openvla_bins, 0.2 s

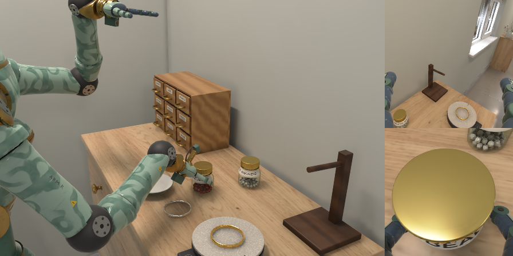R 26 136 982, 57 43 70, 66 27 -70, 51, tips 0 -32 96, 0 30 97. L -110 -249 807, 88 28 -39, -46 28 -84, 83, tips 0 50 96, 0 -49 97. Camera 520, 0 -93 -36

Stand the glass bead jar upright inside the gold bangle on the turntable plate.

128 117 123 128 128 128 112 128 128 128 128 128 128 128 128 128 128 128 128 255 128 128 128 128 128 128
